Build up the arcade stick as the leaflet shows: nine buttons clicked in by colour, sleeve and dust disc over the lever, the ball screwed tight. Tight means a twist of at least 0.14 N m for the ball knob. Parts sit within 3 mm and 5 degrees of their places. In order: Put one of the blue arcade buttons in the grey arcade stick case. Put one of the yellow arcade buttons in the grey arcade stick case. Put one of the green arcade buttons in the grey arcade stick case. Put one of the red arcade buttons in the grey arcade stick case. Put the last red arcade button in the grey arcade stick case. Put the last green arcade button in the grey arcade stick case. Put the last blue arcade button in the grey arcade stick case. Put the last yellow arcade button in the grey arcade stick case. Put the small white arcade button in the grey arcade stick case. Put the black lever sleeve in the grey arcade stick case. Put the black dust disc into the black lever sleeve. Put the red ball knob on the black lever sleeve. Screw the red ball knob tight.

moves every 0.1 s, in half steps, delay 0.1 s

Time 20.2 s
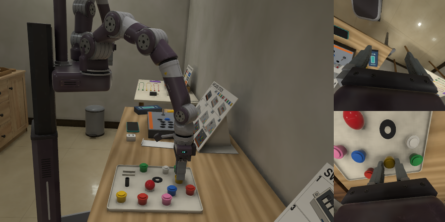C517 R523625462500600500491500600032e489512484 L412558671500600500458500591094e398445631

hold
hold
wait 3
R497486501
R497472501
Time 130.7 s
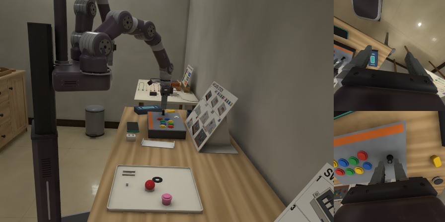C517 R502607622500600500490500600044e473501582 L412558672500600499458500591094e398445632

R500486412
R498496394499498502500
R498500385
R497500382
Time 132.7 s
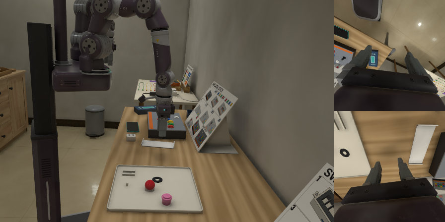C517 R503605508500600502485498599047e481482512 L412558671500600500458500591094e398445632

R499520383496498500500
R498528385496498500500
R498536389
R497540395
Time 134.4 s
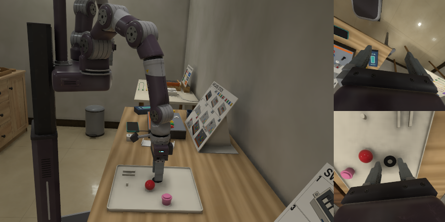C517 R503627463500600501482500598047e481506481 L412558671500600500458500591094e398445632

R500498504
hold
hold
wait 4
R499508502
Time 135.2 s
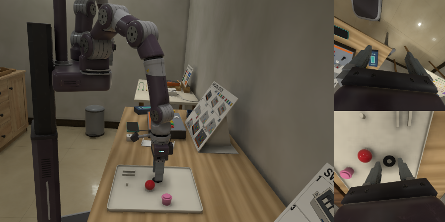C517 R503627463500600501482500598047e481506481 L412558671500600500458500591094e398445632

R499518502
R499520502
R498516499
hold
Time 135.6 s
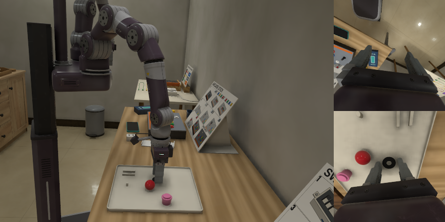C517 R503630463500600501482499598047e481509481 L412558671500600500458500591094e398445632

hold
R499500502
R499500502500500500460
R499498502500500500460
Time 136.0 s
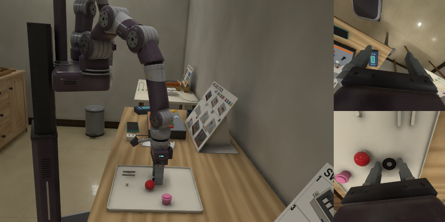C517 R503631463500600500482500598047e482510480 L412558671500600500458500591094e398445632

R499498502500500500463
hold
hold
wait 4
R497488501
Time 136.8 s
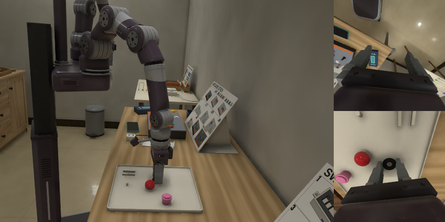C517 R503631463500600500482500598037e482510481 L412558671500600500458500591094e398445632

R497474501
R499452502
R500430504
R499414520
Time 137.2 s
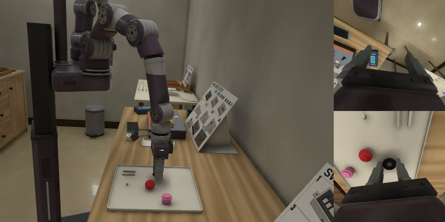C517 R503624463500600500482500598037e481505481 L412558671500600500458500591094e398445632

R500410540e483422543
R499424567
R499448589
R500474606502502501500
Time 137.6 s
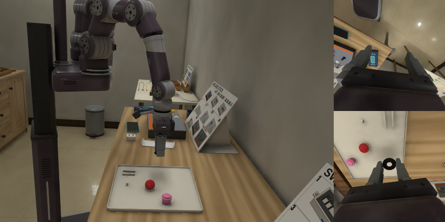C517 R503607474500600499482501598037e477489490 L412558671500600500458500591094e398445632

R500490610
R499498612502502501500
R501498613
R499498612503502499500
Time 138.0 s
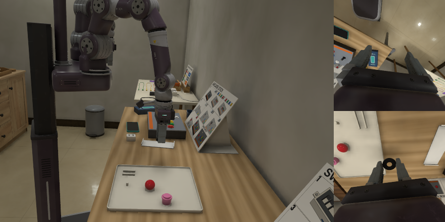C517 R503605497500600499484501599037e479483504 L412558671500600500458500591094e398445632

R498498614503502499500
R498500614
R499500612
R498500614503502499500
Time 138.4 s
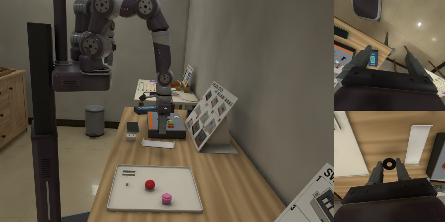C517 R503605520500600499485501599037e482482519 L412558671500600500458500591094e398445632

R498500614
R498500614504502502500
R498498614
R499498612503502499500
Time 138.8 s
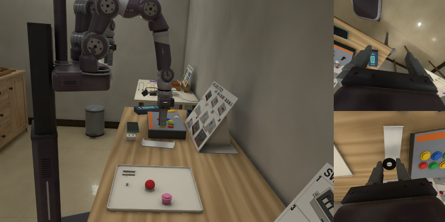C517 R503605544500600499487501599037e481482536 L412558671500600500458500591094e398445632

R499500612503502499500
R498500614
R498498614
R498498614502502501500
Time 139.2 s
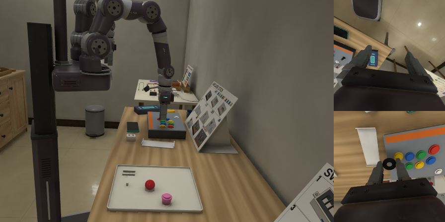C517 R503605567500600499488501599037e479484551 L412558671500600500458500591094e398445632

R499498612
R498500609504502502500
R499498612504502500500
R498498614503502499500
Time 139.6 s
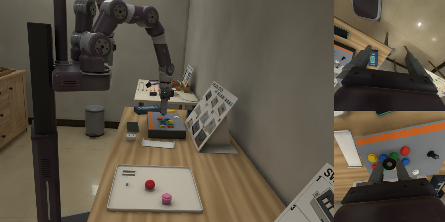C517 R502605590499600499489501599037e477488565 L412558672500600500458500591094e398445632

R497496611
R498496605
R499496594503502499500
R499502573
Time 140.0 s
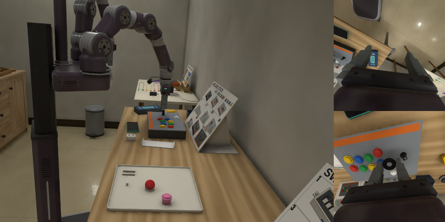C517 R502605613500600499490501599037e474495576 L412558672500600500458500591094e398445632

R499506551
R499512529
R500516513
R498512504
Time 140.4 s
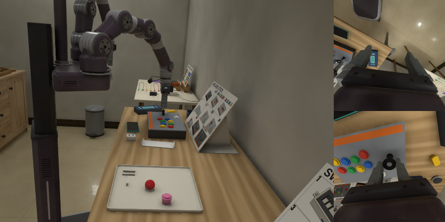C517 R502607623500600499491501600037e473501582 L412558672500600500458500591094e398445632

R498504499
hold
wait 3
R498498495
R499498493
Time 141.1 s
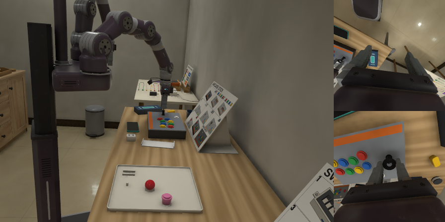C517 R502608623500600500491500600037e473503583 L412558672500600500458500591094e398445632

hold
hold
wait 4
R499504497500500496500
R497510496501500489500
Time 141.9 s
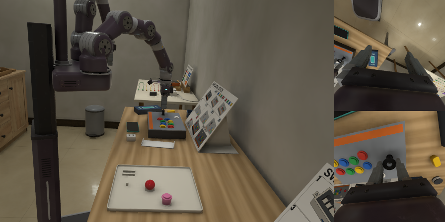C517 R502608623500600499491501600037e473502583 L412558672500600500458500591094e398445632

R496512498502500483500
R496508498503500481500
R496506498503500481500
R496506498502500483500
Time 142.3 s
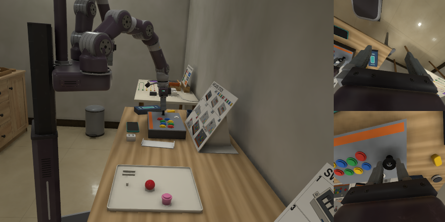C517 R502610623510599500491500600037e470502583 L412558672500600500458500591094e398445632

R499504497502500487500
R499504497500500496500
R501502498499500502500
R504502497500500504500
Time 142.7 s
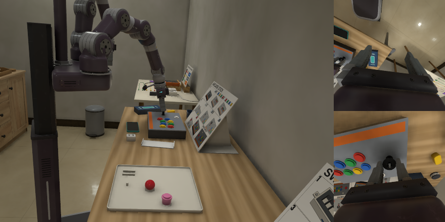C517 R502612623519598501491500600037e468502584 L412558672500600500458500591094e398445632

R505502498501500507500
R505502498500500509500
R504502497498500513500
R502502496498500517500
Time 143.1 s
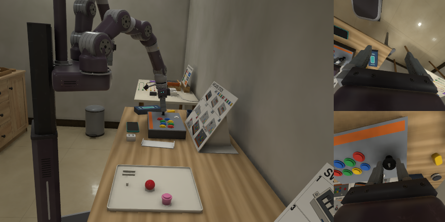C517 R502612623514599501491500600037e470503584 L412558672500600500458500591094e398445632

R499500497499500515500
R499502497501500512500
R497504496500500509500
R497504496499500506500
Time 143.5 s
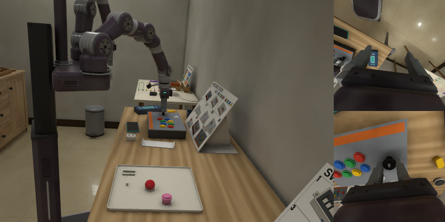C517 R502613623503600500491500600037e473506584 L412558672500600500458500591094e398445632

hold
hold
R498498499
hold
hold
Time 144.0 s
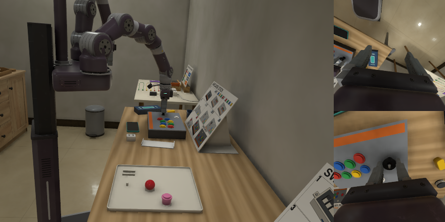C517 R502614623500600499491501600037e474507584 L412558672500600500458500591094e398445632

R499504497
R499512497
R499518497
R499520497
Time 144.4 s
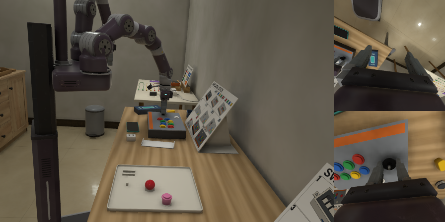C517 R502615623500600499491501600037e474508584 L412558672500600500458500591094e398445632

R499516497
R499510497
hold
R499500497502500501500
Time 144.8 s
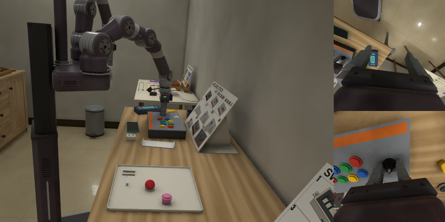C517 R502619623500600499491501600037e474511584 L412558672500600500458500591094e398445632

hold
hold
R499498497500500500510
R499498497500500500509
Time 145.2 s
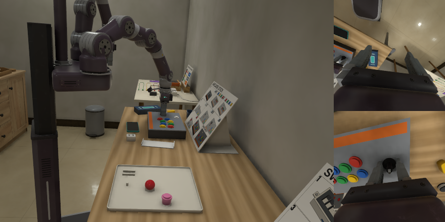C517 R502619623500600500491500600037e475511584 L412558672500600500458500591094e398445632

hold
hold
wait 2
R499486497
R499472497
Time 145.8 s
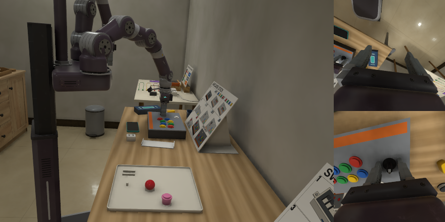C517 R502619623500600500491500600046e475511584 L412558672500600500458500591094e398445632

R499448497
R498430495
R498432481
R498448461500500500497
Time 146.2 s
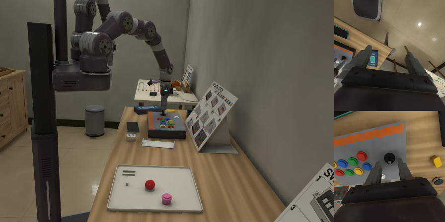C517 R502607622500600500491500600046e474503583 L412558672500600499458500591094e398445632

R497470431
R496490406
R495500390497500501500
R495500383
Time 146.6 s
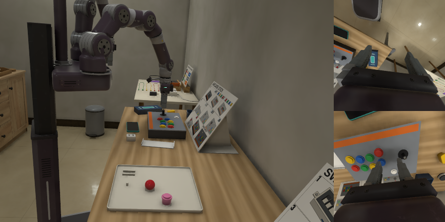C517 R502602607500600501491499600043e474492575 L412558672500600499458501591094e398445632

R495500383
R495502383
R494502380
R495502383e507484434 Le500498500
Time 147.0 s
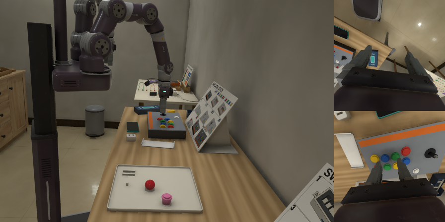C517 R501603583500600500491500600043e476485563 L412558672500600499458501591094e398445632

R495500383
R494500380
R494502380
R495502383
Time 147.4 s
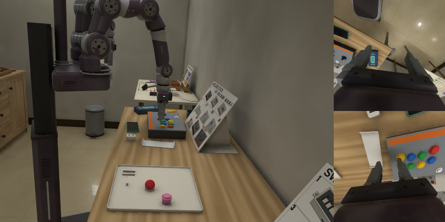C517 R500603558500600501491499600043e478482549 L412558671500600499458500591094e398445633

R496502381
R495502383
R494502380
R494502380
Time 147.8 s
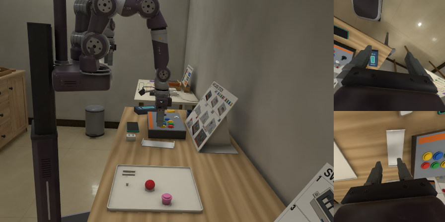C517 R500604534500600501491499600043e480480533 L412558671500600499458501591094e398445633

R494502380
R495502383
R496500381
R496502381
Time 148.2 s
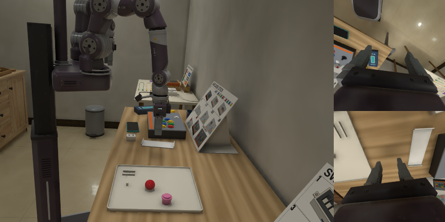C517 R499604510500600501491499600043e480480515 L412558671500600499458500591094e398445633

R494504380
R494504380
R494510380
R495518383
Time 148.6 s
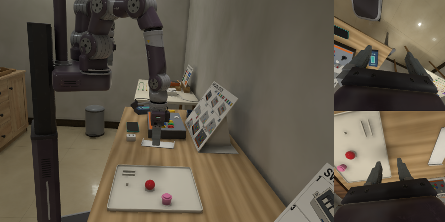C517 R498605485500600501491499600043e477483499 L412558671500600500458500591094e398445633

R494526385
R494532389
R494536398
R495538408
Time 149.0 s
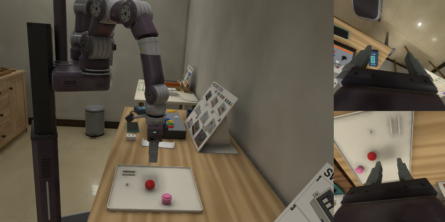C517 R498611461500600501491499600043e475491484 L412558671500600500458500591094e398445633

R498534429
R497528453
R498524474
R499522488
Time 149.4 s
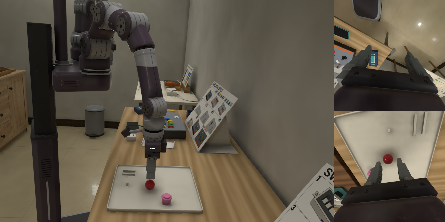C517 R497618448500600501491499600043e474501474 L412558671500600500458500591094e398445633

hold
R498504499
hold
hold
hold
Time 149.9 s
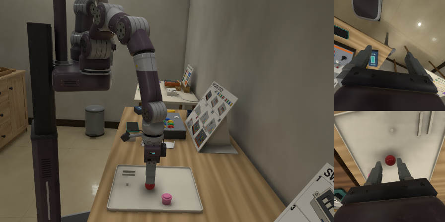C517 R497621447500600500491500600043e474504473 L412558671500600500458500591094e398445632

hold
R498498504
R500498504
R500498504
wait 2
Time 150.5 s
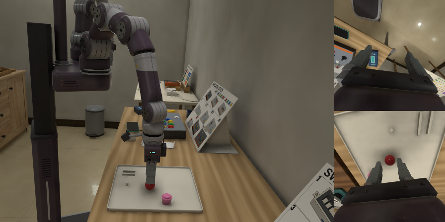C517 R497621448500600500491500600043e474504473 L412558671500600500458500591094e398445632

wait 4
R499506502
R501514503
R501522503
R499526502
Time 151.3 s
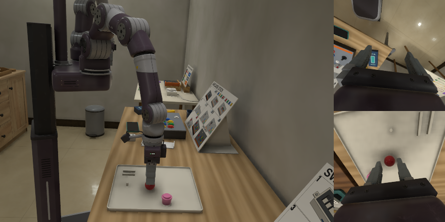C517 R497623448500600500491500600043e475505473 L412558671500600500458500591094e398445632

R499524502
R497518501
R500508500
R499502502
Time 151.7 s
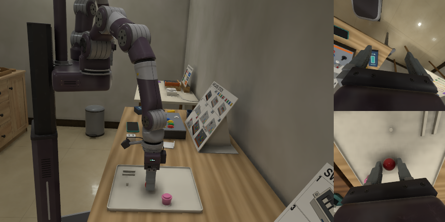C517 R497628448500600500491500600043e475510473 L412558671500600500458500591094e398445632

hold
R497498501500500500460
R497498501500500500460
R499498502500500500490
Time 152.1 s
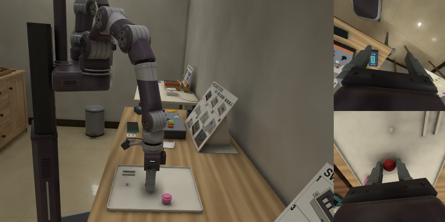C517 R497628448500600500491500600033e475510472 L412558671500600500458500591094e398445632

R499498502500500500490
R499498502500500500490
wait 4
R500486500
R500472500
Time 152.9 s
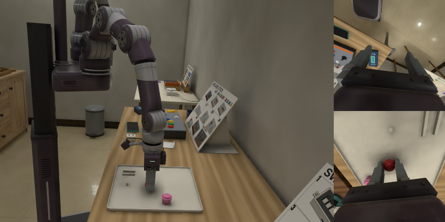C517 R497628448500600500491500600032e475510473 L412558671500600500458500591094e398445632

R499448502
R498428508
R500418522
R499418538
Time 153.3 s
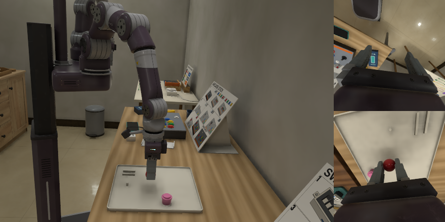C517 R498616449500600499491501600032e474501474 L412558671500600500458500591094e398445632

R501442543
R501464543502496501500
R501482543502488501500e499482529
R501488547502480501500 Le500500500
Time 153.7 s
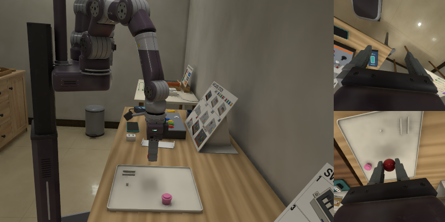C517 R498606458500600500489500599032e473489481 L412558671500600500458500591094e398445632

R501492568502476501500
R504492589500476500500
R502496606500476500500
R503496614503476499500
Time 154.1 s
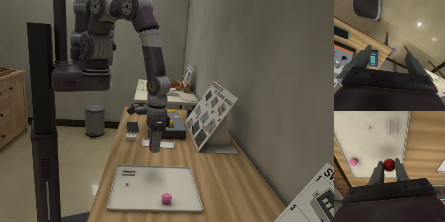C517 R498604473499600499472501596032e474485489 L412558671500600500458500591094e398445633

R504496615503474499500
R504496612503476499500
R503498614503476499500
R504498612503476499500
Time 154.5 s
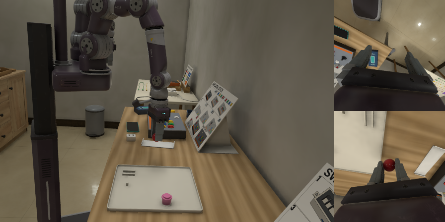C517 R499604497500600499455501589032e478481504 L412558671500600500458500591094e398445632

R503496614502474501500e507496575
R503496614502474501500e503496578
R503496614503476499500e501498577
R504496616503476499500e500498579
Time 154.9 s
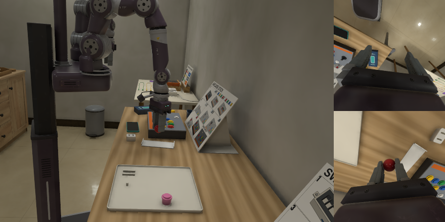C517 R499603521499600499440501580032e480480520 L412558671500600500458500591094e398445632

R504496615503474499500e498500578
R504496612504474500500e496502574
R503498614504476502500e492506572 Le500498500
R504498616504476502500
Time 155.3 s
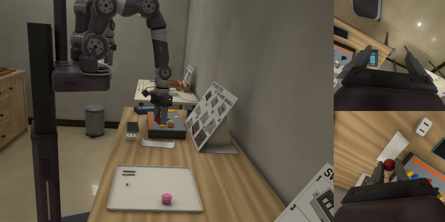C517 R500603545500600499426501567032e479480537 L412558671500600500458500591094e398445632

R504496615503476499500
R503496614503474499500
R503496614504474500500
R504496615504476500500
